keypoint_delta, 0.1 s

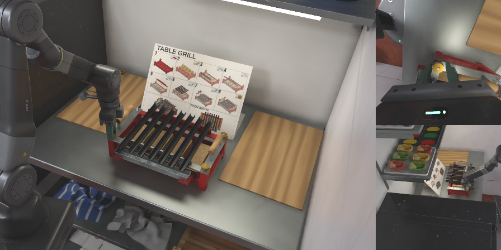R -219 868 1023, 0 100 0, 5 0 100, 36. Base. Camera 982, 4 62 78, 100 -6 0

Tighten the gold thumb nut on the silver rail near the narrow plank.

R500500500511499537490499462 B500500500
